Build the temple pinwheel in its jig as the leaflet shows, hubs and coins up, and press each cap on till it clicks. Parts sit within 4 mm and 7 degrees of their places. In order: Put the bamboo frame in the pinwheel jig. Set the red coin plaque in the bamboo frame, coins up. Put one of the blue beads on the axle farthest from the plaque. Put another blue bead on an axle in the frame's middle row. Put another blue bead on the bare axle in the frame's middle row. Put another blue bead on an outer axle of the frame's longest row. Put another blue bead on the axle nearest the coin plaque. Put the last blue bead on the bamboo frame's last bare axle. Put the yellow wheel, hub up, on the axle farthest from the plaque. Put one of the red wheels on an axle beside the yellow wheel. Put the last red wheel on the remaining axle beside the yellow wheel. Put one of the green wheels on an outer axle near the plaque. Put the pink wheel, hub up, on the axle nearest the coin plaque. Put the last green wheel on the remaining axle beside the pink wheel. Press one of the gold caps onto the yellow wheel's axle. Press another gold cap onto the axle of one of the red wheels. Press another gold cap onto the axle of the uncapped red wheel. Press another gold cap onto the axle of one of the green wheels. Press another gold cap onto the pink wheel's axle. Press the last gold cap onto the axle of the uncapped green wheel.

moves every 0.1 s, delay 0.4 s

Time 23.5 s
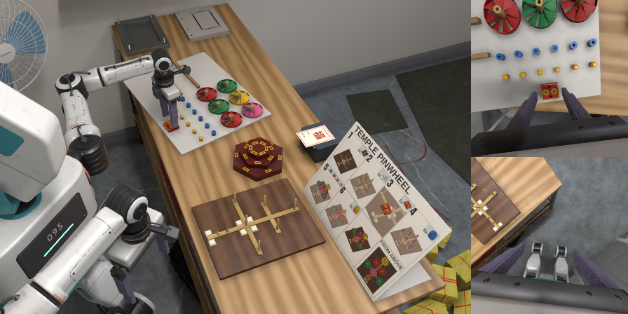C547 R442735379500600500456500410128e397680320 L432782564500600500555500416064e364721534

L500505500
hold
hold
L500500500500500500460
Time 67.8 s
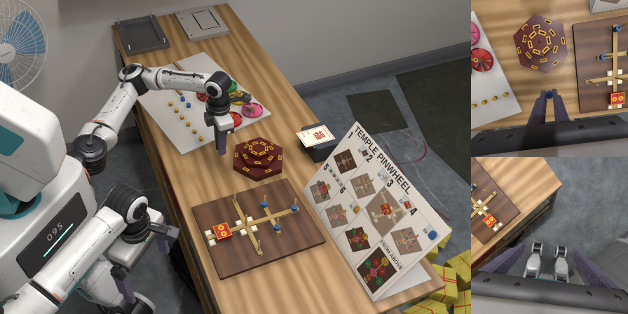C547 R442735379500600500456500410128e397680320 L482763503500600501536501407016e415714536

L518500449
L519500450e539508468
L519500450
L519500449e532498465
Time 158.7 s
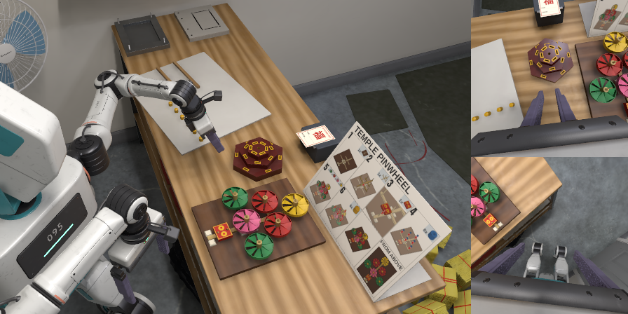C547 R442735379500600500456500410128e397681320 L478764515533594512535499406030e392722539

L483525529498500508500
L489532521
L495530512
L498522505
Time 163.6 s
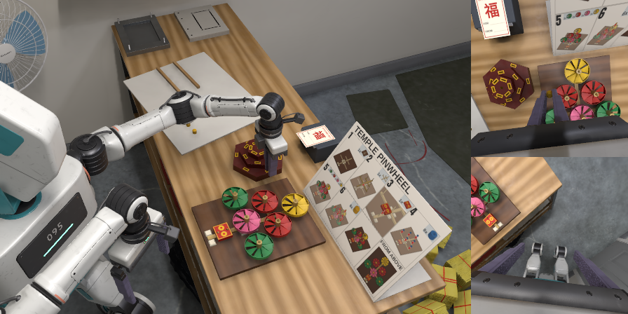C547 R442735379500600500456500410128e398681320 L523763480506600502536500407015e453722511

L515515487
L508516493
L504510498
hold
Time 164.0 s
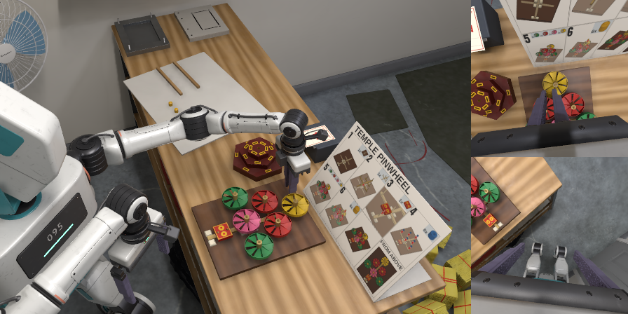C547 R442735379500600500456500410128e398681320 L536765466506600502536500407015e465720492

L500500500
hold
L500499500
L500494500
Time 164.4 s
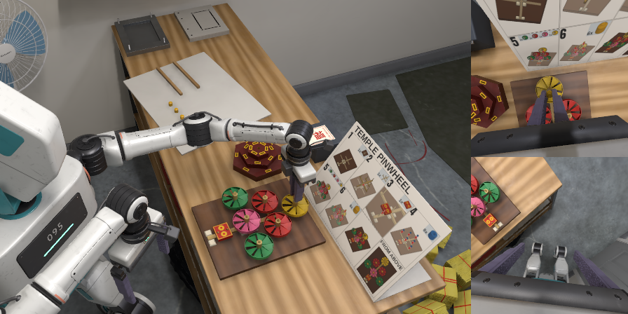C547 R442735379500600500456500410128e398681320 L539770463507600502536500407015e467722487

L500488500
L499491500
hold
L500507500
L500512500
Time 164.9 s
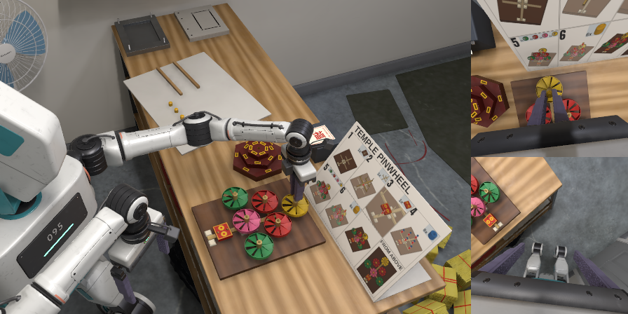C547 R442735379500600500456500410128e398681320 L539768463507600502536500407015e467721487

L500509500
hold
hold
hold
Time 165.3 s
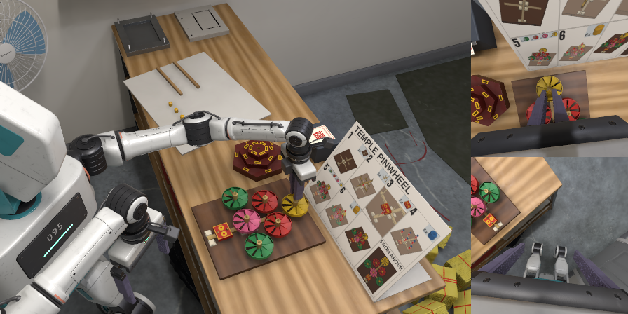C547 R442735379500600500456500410128e398681320 L539769463507600503536500407015e467721486

L500503501
L501505501
L501507501
L500508500
L500509500
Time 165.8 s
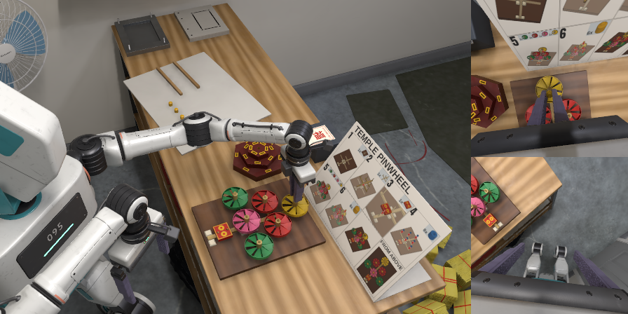C547 R442735379500600500456500410128e398681320 L539770463507600502536500407015e467722487

L500509500
L500508500
L500510500
L500510500
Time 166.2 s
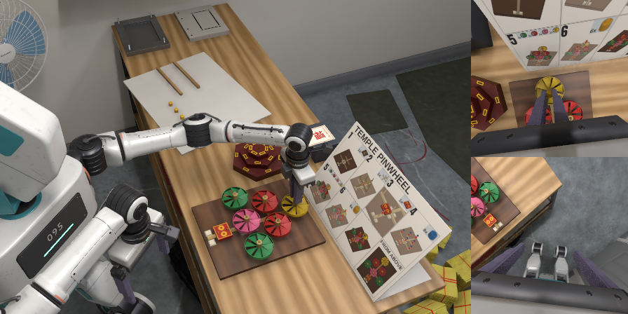C547 R442735379500600500456500410128e398681320 L539773463507600502536500407015e467723487

hold
L500507500
L500503500
L500500500
L500497500
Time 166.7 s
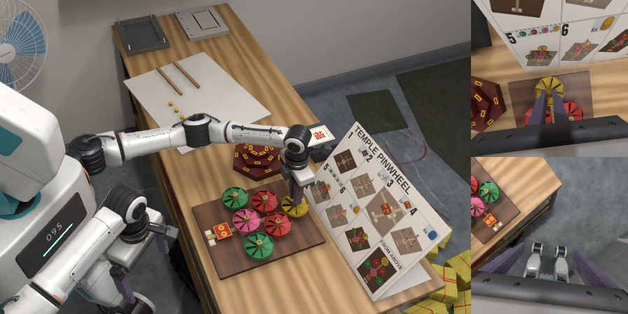C547 R442735379500600500456500410128e398681320 L539774463508600502536499407015e467724488

L500496500
hold
hold
hold
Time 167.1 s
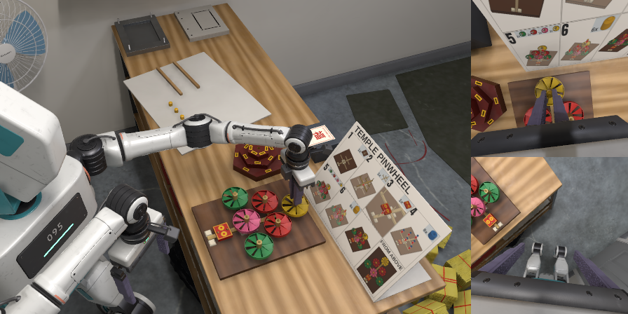C547 R442735379500600500456500410128e398681320 L539774463507600502536500407015e467724488

L500501500
L500502500500500500513
L500502500
hold
hold
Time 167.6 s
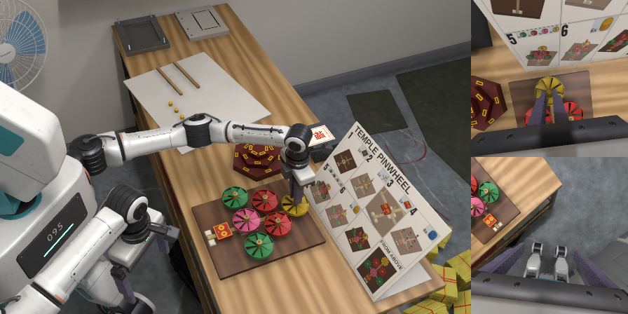C547 R442735379500600500456500410128e398681320 L539773463507600502536500407015e467724488

hold
hold
L500493500e500492501
L499484501e500488501
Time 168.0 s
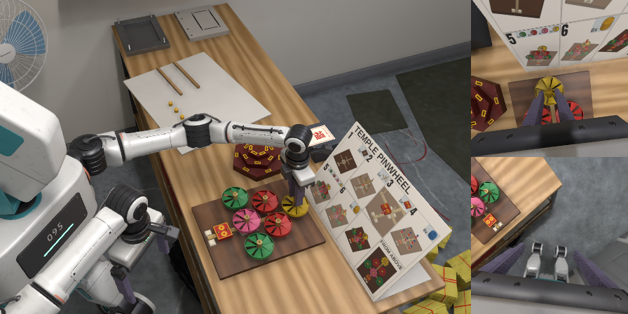C547 R442735379500600500456500410128e398681320 L539774463507600502536500407028e467724488

L493475507e498490507
L486474515500500501503
L477482526
L468494534
L464501539499500501500
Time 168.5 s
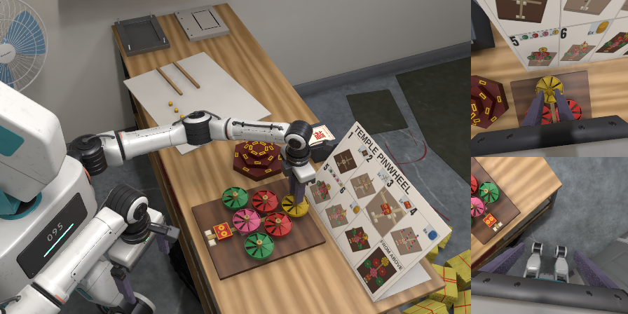C547 R442735379500600500456500410128e398681320 L539769464507600502536500407028e467721488

L463502540499500502503
L463501539
L463501539
L463502539499500502500
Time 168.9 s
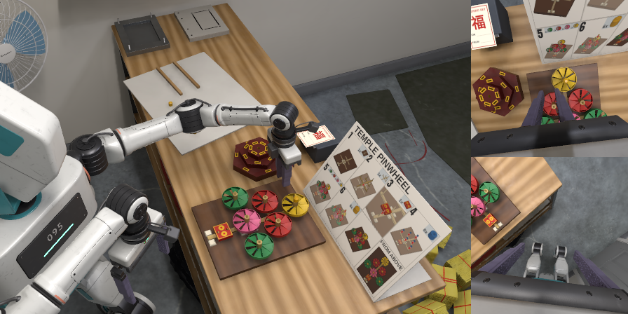C547 R442735379500600500456500410128e398681320 L528763476507600503536500407030e461721500

L463502539
L463501539499500502500
L463501540
L463502540500500502500e458490520
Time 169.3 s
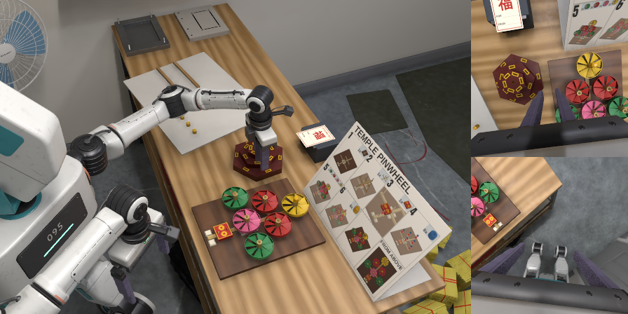C547 R442735379500600500456500410128e398681320 L512763493506600502536500407031e446722519

L463502539e458493516
L463501539e458494513
L463501539499500502500
L464501539
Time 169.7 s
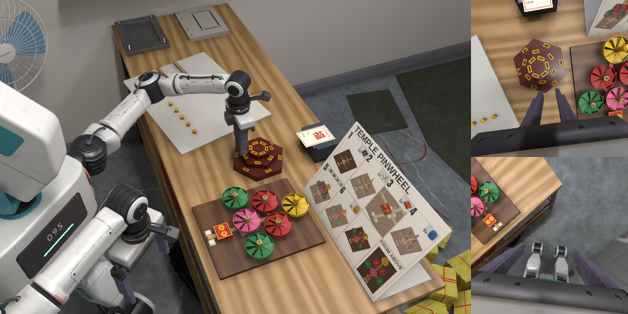C547 R442735379500600500456500410128e398681320 L496764511504600501536500407031e427718531

L464502539
L463503539500500502500
L464505538
L468511535e470501499
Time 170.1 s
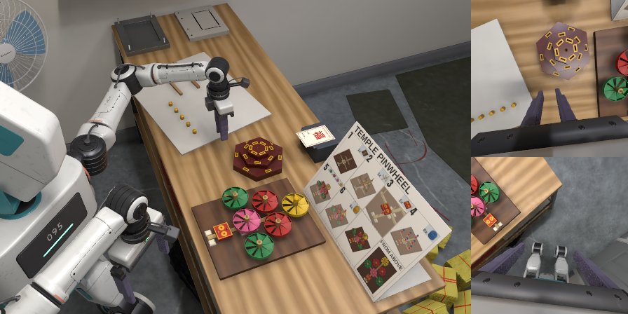C547 R442735379500600500456500410128e398681320 L480765528502600500536499407031e408715538

L472516531500500501500e477505499
L478524525
L483530519
L490527511
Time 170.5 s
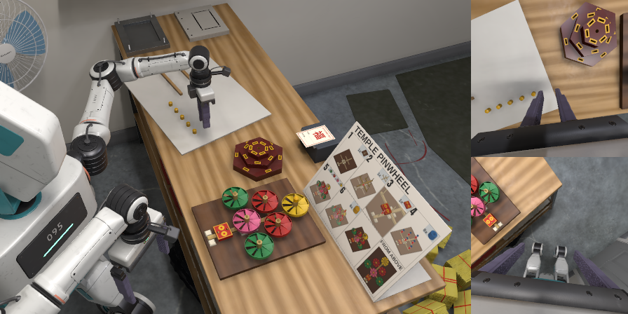C547 R442735379500600500456500410128e398681320 L464767545501600500536500407031e392713539

L496519504
L499510501
hold
hold
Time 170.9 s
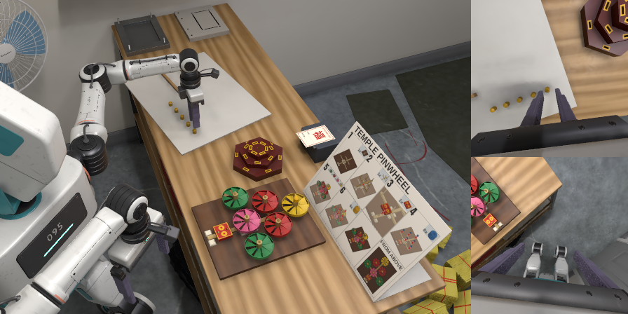C547 R442735379500600500456500410128e398681320 L455778555500600499535499407031e383715538

hold
L500504500
L500508500
L500512500
L500515499
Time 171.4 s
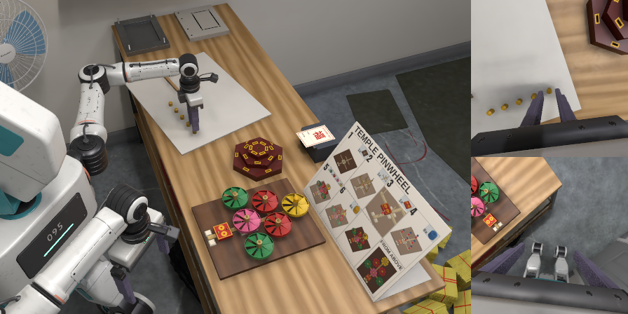C547 R442735379500600500456500410128e398681320 L455781555500600500535500406031e382716538

L500513499
L500509500
hold
L500501501
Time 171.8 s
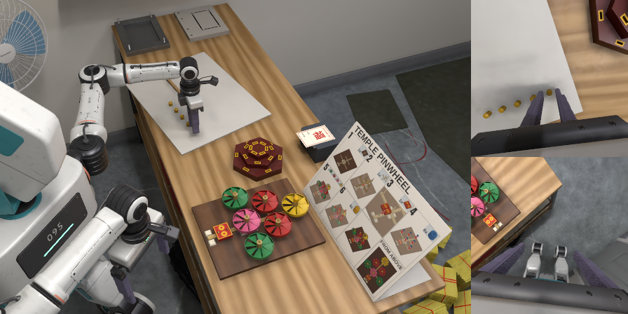C547 R442735379500600500456500410128e398681320 L455785555500600500535500407031e382716538

L500500500500500500469
hold
L500500500
hold
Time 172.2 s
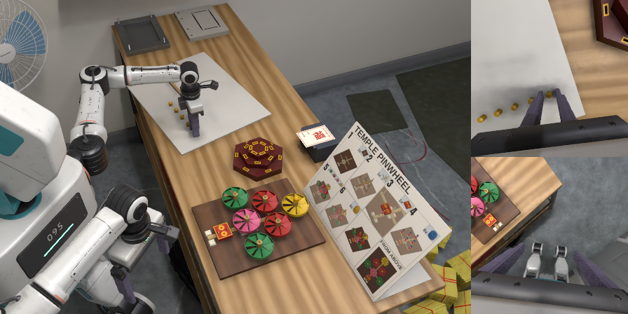C547 R442735379500600500456500410128e398681320 L455789555500600500535500406031e382717538

hold
hold
L500493500
L500483500
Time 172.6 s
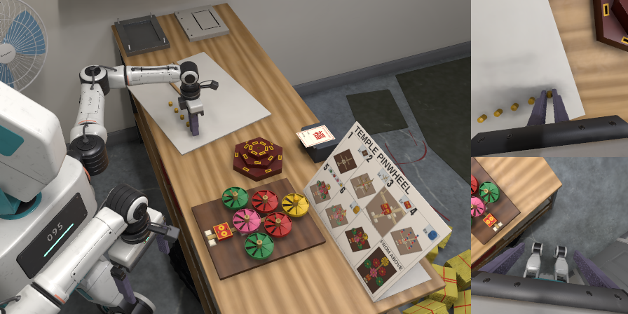C547 R442735379500600500456500410128e398681320 L455789555500600500535500406015e382717538

L501468499e501498500
L503457496
L508455486
L515460476e513484500
L522473466e519482500
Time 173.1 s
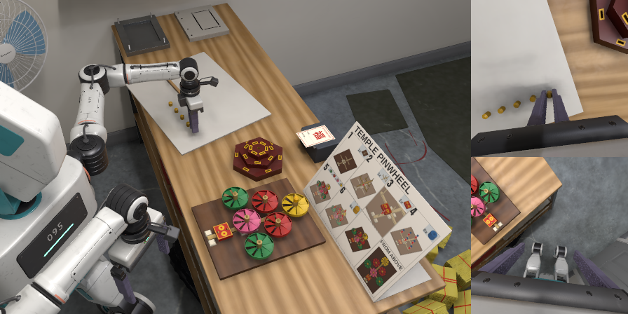C547 R442735379500600500456500410128e398681320 L455783555500600500535500406015e382716538

L527486458
L529495455
L529499454
L529500454
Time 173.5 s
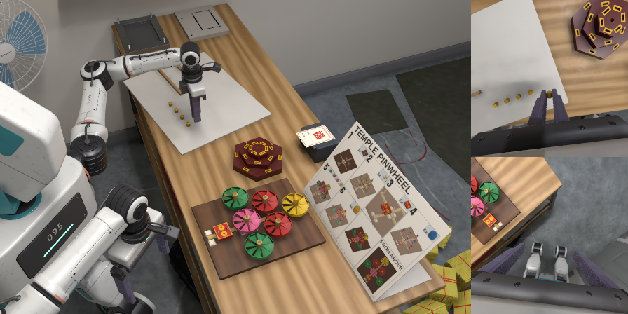C547 R442735379500600500456500410128e398681320 L460765548500600500536500407015e385712538

L529500455
L529500455
L529500455
L529500455
